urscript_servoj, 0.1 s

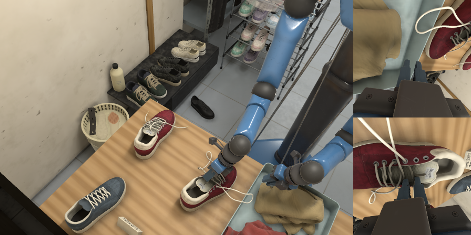R joints -28 26 77 -19 -87 -74, 618 -8 913, 39 -16 -91, 91 20 36, 13. L joints 4 -3 117 28 -104 32, 440 142 921, 17 -44 -88, 42 -78 47, 12. Torso joints 720. Base. Camera 1045 342 2039, -35 -47 -81, -82 57 2
servoj([-0.4930, 0.4614, 1.3500, -0.3282, -1.5235, -1.2847]) # right
rq_move(220) # right
servoj([0.0772, -0.0467, 2.0453, 0.4851, -1.8204, 0.5650]) # left
rq_move(222) # left
set_torso([0.720])
set_base([0.000, 0.000, 0.0000])

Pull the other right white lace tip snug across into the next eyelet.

servoj([-0.4998, 0.4746, 1.3296, -0.3491, -1.5372, -1.2394]) # right
